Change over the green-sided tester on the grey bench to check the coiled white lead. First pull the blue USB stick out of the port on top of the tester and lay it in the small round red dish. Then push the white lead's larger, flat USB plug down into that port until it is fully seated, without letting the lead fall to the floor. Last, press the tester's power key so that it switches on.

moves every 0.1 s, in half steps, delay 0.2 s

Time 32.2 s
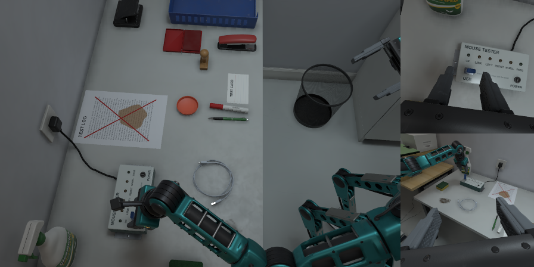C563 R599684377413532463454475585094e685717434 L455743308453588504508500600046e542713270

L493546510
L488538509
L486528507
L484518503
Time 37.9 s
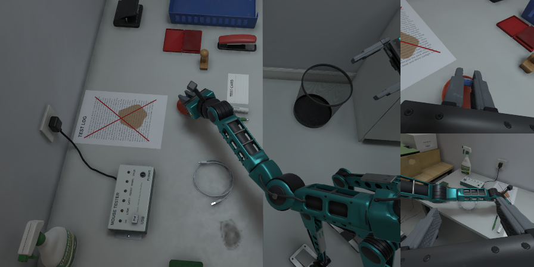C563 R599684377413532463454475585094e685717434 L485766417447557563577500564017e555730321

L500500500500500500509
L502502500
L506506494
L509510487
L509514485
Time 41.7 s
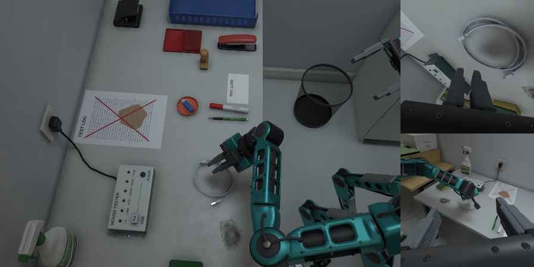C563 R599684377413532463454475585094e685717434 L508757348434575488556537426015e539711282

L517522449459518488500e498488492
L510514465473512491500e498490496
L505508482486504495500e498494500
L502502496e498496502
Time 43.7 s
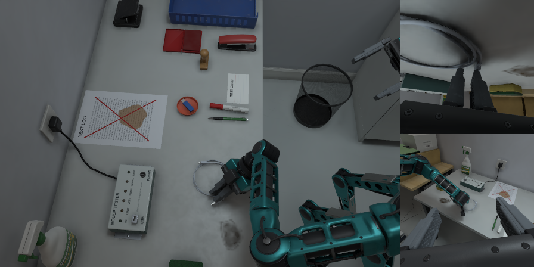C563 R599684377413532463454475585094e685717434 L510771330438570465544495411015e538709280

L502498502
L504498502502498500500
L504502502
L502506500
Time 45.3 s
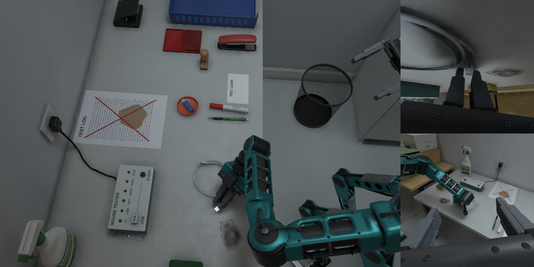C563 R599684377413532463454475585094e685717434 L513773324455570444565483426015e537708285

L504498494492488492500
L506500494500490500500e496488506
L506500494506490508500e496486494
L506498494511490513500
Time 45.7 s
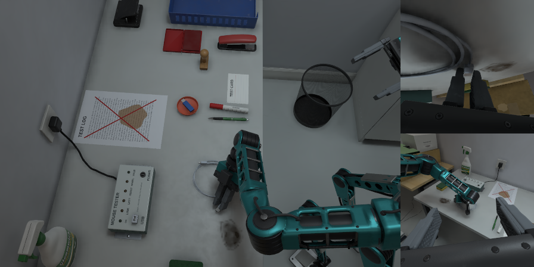C563 R599684377413532463454475585094e685717434 L514772323466567434569470434015e536706291

L508498494511490513500
L508500496511490515500
L508504498511492515500
L506506498509494516500
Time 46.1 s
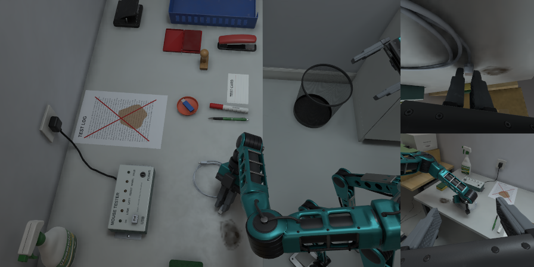C563 R599684377413532463454475585094e685717434 L516772321466569436577481438015e536704289

L506506498507496516500
L508508500505496514500
L506508500505496510500
L504506500504498508500
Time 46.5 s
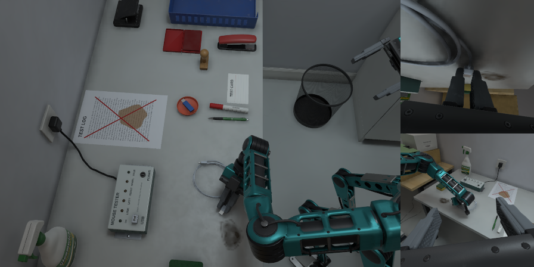C563 R599684377413532463454475585094e685717434 L517773321461569439580493441015e536705287

L502502500502500506500
L500502500
hold
hold
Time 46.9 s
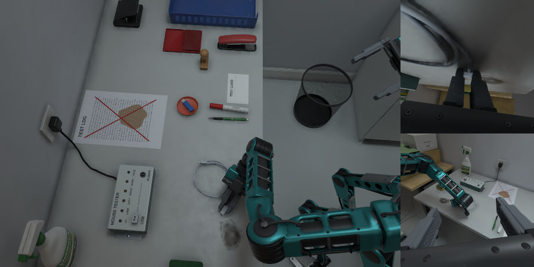C563 R599684377413532463454475585094e685717434 L518774321457568440582500442015e536706287

L500500500500500500492
L500500500500500500492
L500500500500500500492
hold
L500498500
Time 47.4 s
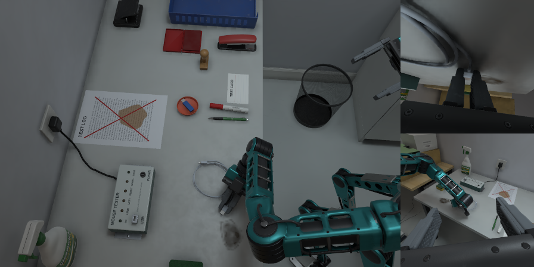C563 R599684377413532463454475585094e685717434 L518774321457568440582500442014e536706287

L500484500
L498466500e494474496
L494448498502498502500e492458492
L490440497506494508500e491450488
L476438495517488519500e497460474
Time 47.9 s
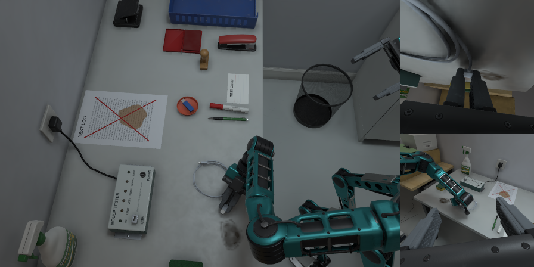C563 R599684377413532463454475585094e685717434 L518771321457568440581501442014e536703286

L462440494526480529500e500468464
L454450493532476534500e504478458
L450460493536476536500e506484460
L449472491538476534500
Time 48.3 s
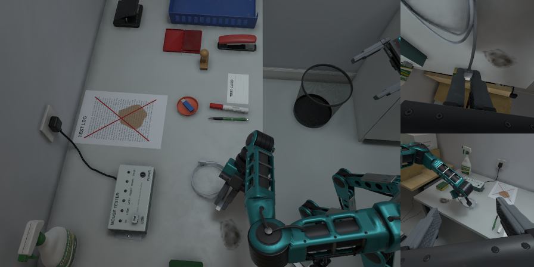C563 R599684377413532463454475585094e685717434 L514759320454569444584514448014e535694281

L450480493540476532500
L450486493540474532500
L451490491540474532500
L451492491540476530500
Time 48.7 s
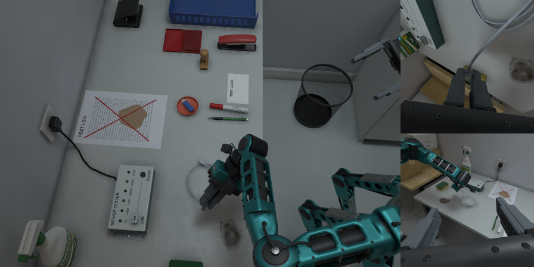C563 R599684377413532463454475585094e685717434 L501750318445570455583551477014e536692272

L452494493542476528500
L452496493543476526500
L450498493543476526500
L450500493545476524500
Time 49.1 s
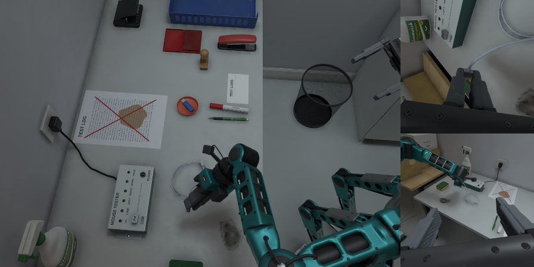C563 R599684377413532463454475585094e685717434 L490748316437569465570570512014e539691266

L452502493547478521500
L452502493547478521500
L452504493547476519500
L454506493549478517500
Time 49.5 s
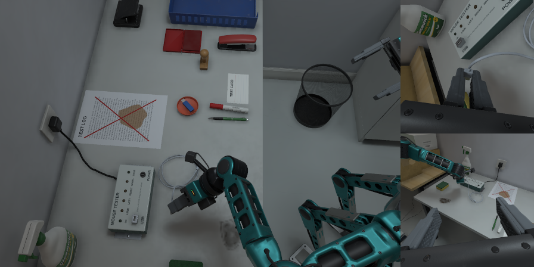C563 R599684377413532463454475585094e685717434 L479748315430568477552570549014e541691260

L454506493551478515500
L452504493551478515500
L452504493551478513500
L452500493551480511500
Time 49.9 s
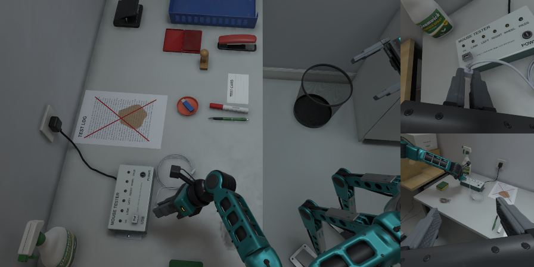C563 R599684377413532463454475585094e685717434 L469750313424564489532551580014e542692257

L454494493551482509500
L460496492546482507500
L466500494538486506500
L480514499522492505500
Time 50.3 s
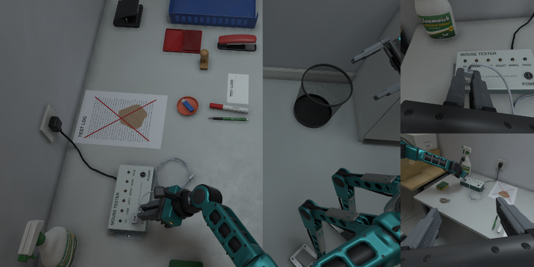C563 R599684377413532463454475585094e685717434 L458750312420560501515519597014e543692255

L492522500508496502500
L500516500502500500500
L500506498
hold
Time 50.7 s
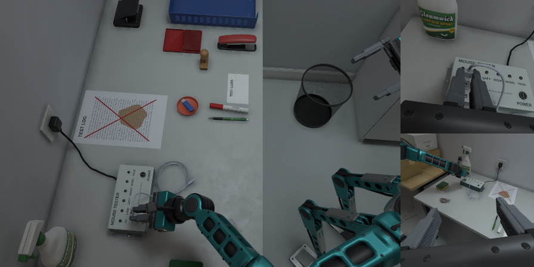C563 R599684377413532463454475585094e685717434 L453752311418557506507500600014e543693256

hold
L502508502496500492500
L502514502491500484500
L500516502489498483500
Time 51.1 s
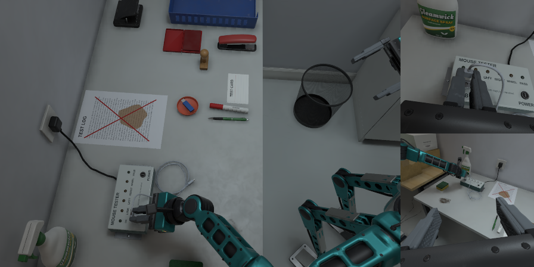C563 R599684377413532463454475585094e685717434 L453753311418557506508500600014e543693256

L500516500489498485500
L500512500
L500508500
L500506500
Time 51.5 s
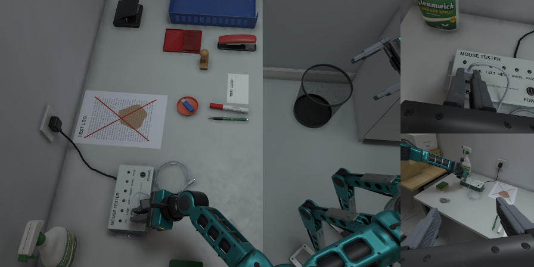C563 R599684377413532463454475585094e685717434 L453756311425566501507507600014e541694260

L500504500
L500504502
L500502504
L500500506
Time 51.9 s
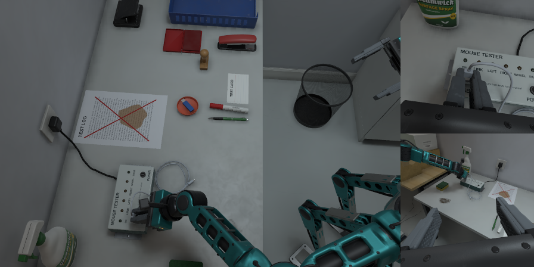C563 R599684377413532463454475585094e685717434 L453758311426567501507507599014e541695260

L500500508
L496502508
L494502508
L498502508506502506500
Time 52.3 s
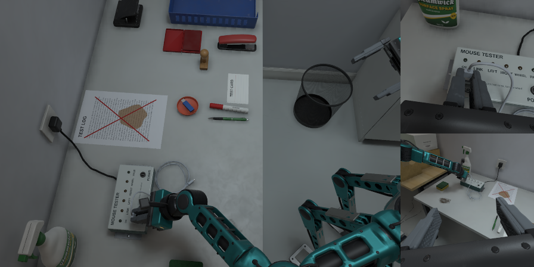C563 R599684377413532463454475585094e685717434 L453758311426567500507508599014e541695261

L500502506511502511500
L500504504513506515500
L502506504511506515500
L502506504506498508500
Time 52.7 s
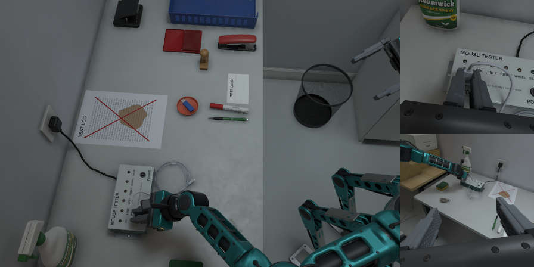C563 R599684377413532463454475585094e685717434 L453758311423564501506506600014e541695260

L502508504504492502500
L502508502502498500500
L504510500502508498500
L504510500
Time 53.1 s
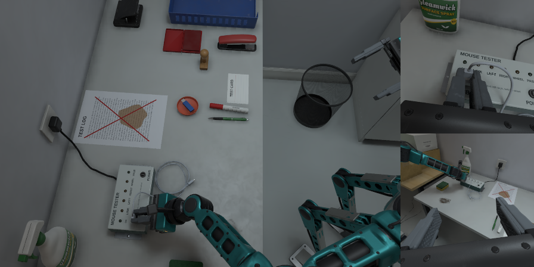C563 R599684377413532463454475585094e685717434 L453759311418557503504501600014e542696259

L504510500500500498500
hold
L502510500
hold
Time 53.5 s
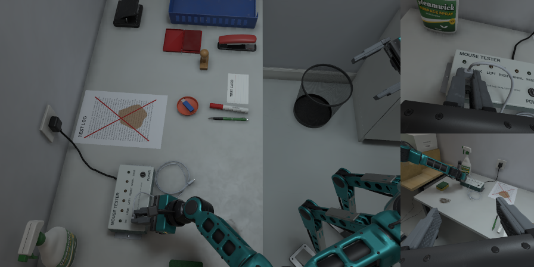C563 R599684377413532463454475585094e685717434 L453759311418557506507500600014e542696258

hold
L502504500
L502498500500500498510
L502498500500500498505
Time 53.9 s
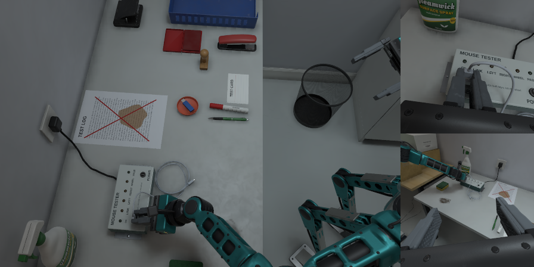C563 R599684377413532463454475585094e685717434 L453759311418557506507500600014e542696259

hold
L502498500
L500500500500500498500
L500500498499500490500
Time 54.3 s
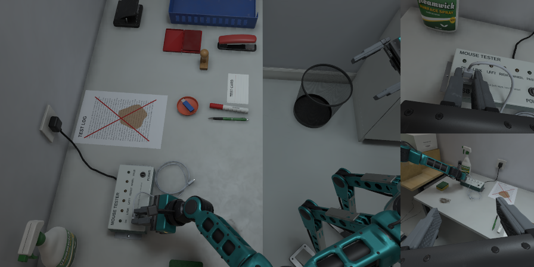C563 R599684377413532463454475585094e685717434 L453759311419558506507500600019e542696258

L502500498499500480500
L502500500499500476500
L502500502499500478500
L502500500499500486500
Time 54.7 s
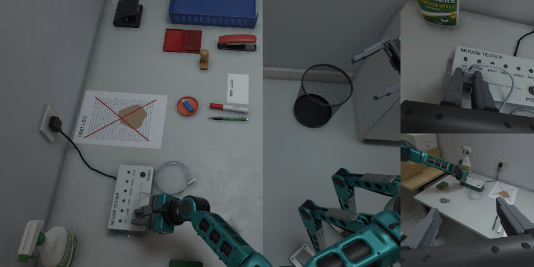C563 R599684377413532463454475585094e685717434 L453759311425566505507500600019e542695259

hold
hold
L500500500500500500481
hold
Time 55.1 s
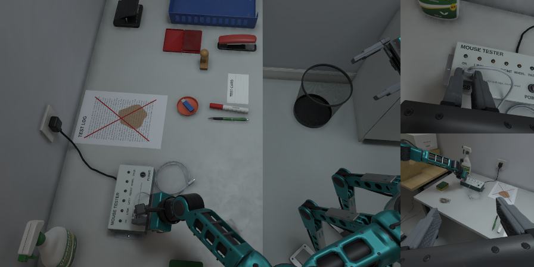C563 R599684377413532463454475585094e685717434 L454759311431572505507500600019e541694260

hold
hold
hold
hold
hold
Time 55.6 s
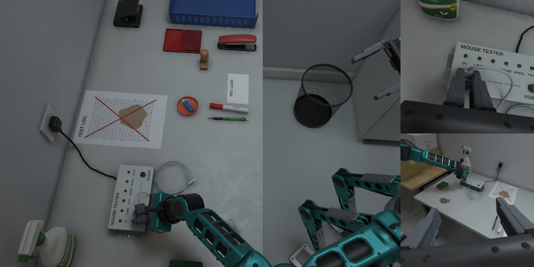C563 R599684377413532463454475585094e685717434 L454759311431572505507500600014e541694260

hold
L500504500
L500510500
L500516500
L500520500
L500524500
L500530500
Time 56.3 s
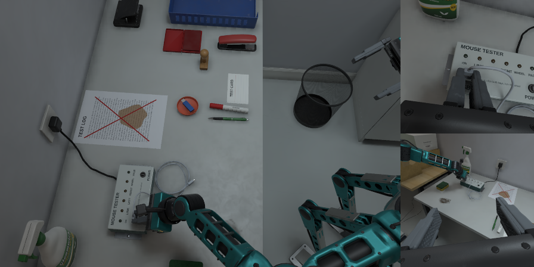C563 R599684377413532463454475585094e685717434 L454759311430571505507500600014e541695260

L500532500498500496500
L502530500
L502530498
L502534498498500494500
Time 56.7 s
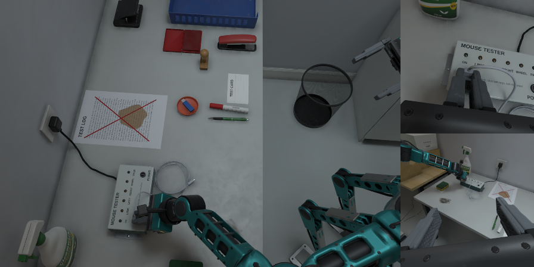C563 R599684377413532463454475585094e685717434 L454761311429570505507500600014e541695260

L502536498
L504538498
L504540498496500492500
hold
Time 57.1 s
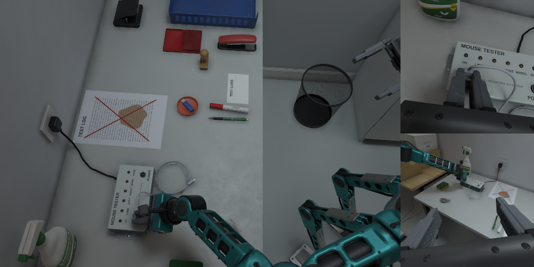C563 R599684377413532463454475585094e685717434 L454761311428569505506500600014e541696260

L504540496
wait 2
L504526496
L504514496497500490512
L504506498
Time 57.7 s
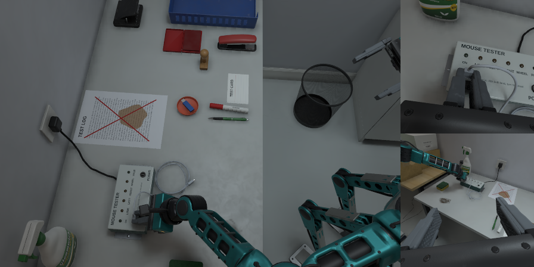C563 R599684377413532463454475585094e685717434 L454761311427568504506500600014e541696260

L504496498
L510482497
L516462499
L522450507500500498500
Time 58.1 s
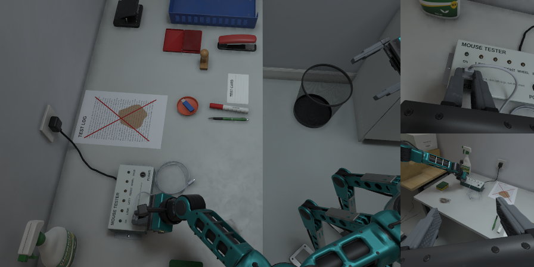C563 R598684377413532463454475585094e685717434 L454761311430571504506501600023e541695260

L523442519500502496500
L507452552499506488500
L488470581497510480474
L479496595497512478500
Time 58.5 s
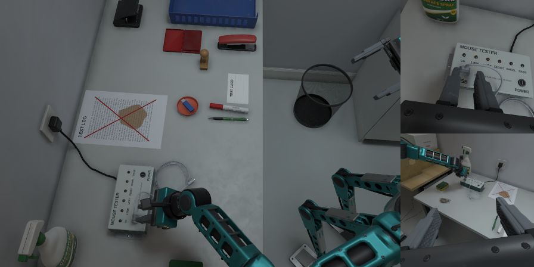C563 R599684377413532463454475585094e685717434 L458751313431572504507501600026e543692256

L479514595499510480500e467514602
L483530587499508482500e476514603
L486536579499508486500e483518599
L489532559499506490500e494514576
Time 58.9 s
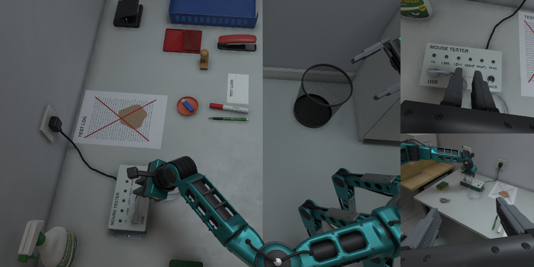C563 R599684377413532463454475585094e685717434 L455748332443582508515501599014e536695274

L492522536500504494500
L495510516
hold
hold
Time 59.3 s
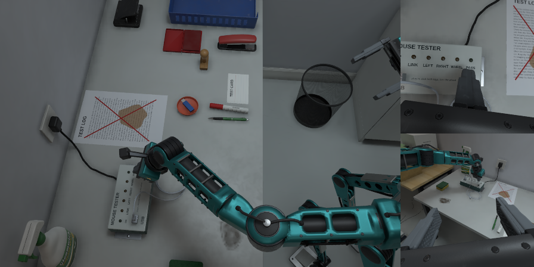C563 R599684377413532463454475585094e685717434 L453755345451587509520500598000e534697291

hold
L500512500500500502500
L500522500500500504500
L500524500500500504500
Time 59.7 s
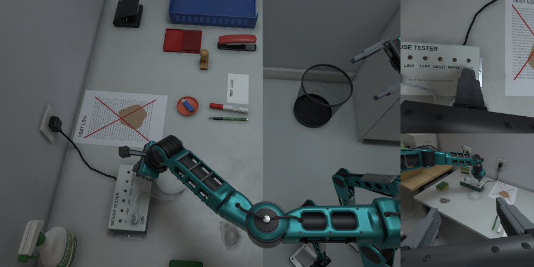C563 R599684377413532463454475585094e685717434 L452755346451587510520500598000e534698292

L500522500502500504500
L500518500
L500516498500500502500
L500512500
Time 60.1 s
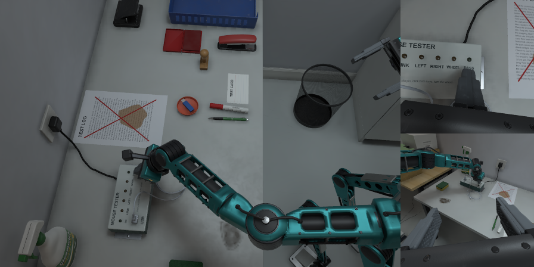C563 R599684377413532463454475585094e685717434 L452760346449585510520500598000e535700292

L500508502
L500504500
L500504500
L500504500
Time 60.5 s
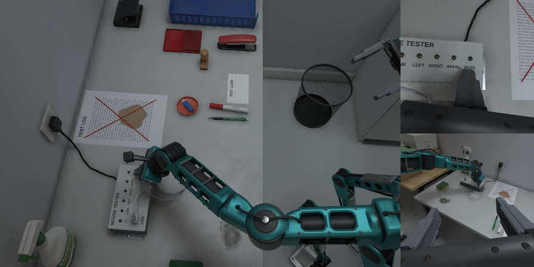C563 R599684377413532463454475585094e685717434 L452763346448585510520500598000e535701292

L500504500
L500504500
L500506500
L500506500
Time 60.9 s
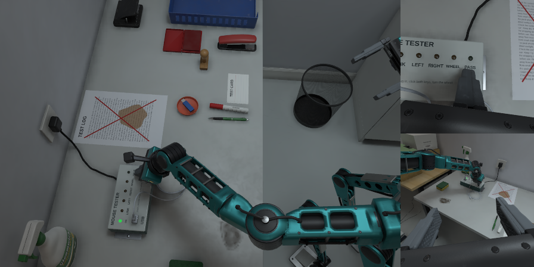C563 R599684377413532463454475585094e685717434 L452763345448585510520500598000e535701292

hold
L500498500
L500486500
L500474500
L502466500500500500540
L506452498500500500540
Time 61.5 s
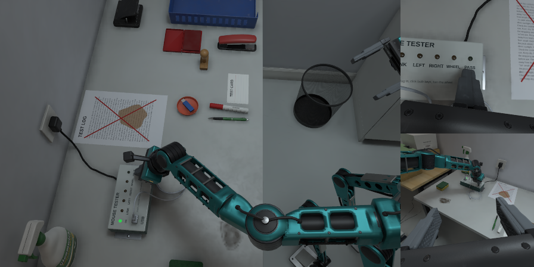C563 R598684377413532463454475585094e685717434 L452761345448585510520500598000e535701292

L514438491500500500540
L531432484500500500540
L547436477500500500540
L549442475500500500534
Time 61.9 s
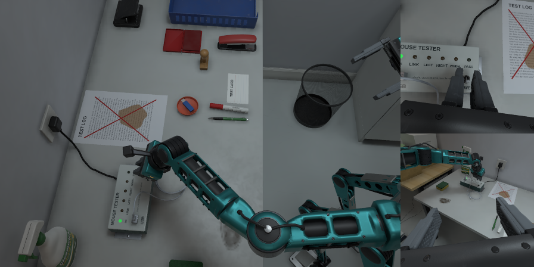C563 R599684377413532463454475585094e685717434 L455750344448585510520500598021e534697287

L545450478
L533464482
L521476489
L510490495
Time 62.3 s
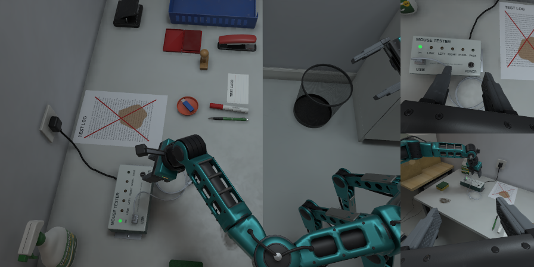C563 R599684377413532463454475585094e685717434 L465738339447584510520500598057e536692274

hold
hold
L500500500
hold
